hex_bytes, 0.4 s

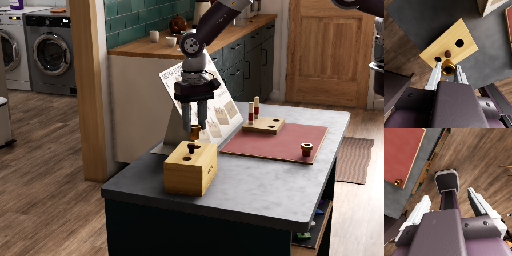R 626 356 1670, 0 100 0, 92 0 40, 94. L 1 461 1374, 0 100 0, 90 -1 43, 34. Base. Camera 1495, 0 32 95, 100 1 0

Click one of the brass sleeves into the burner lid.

7FE7FC7FF80080080000073569598680981083DBF1800800800
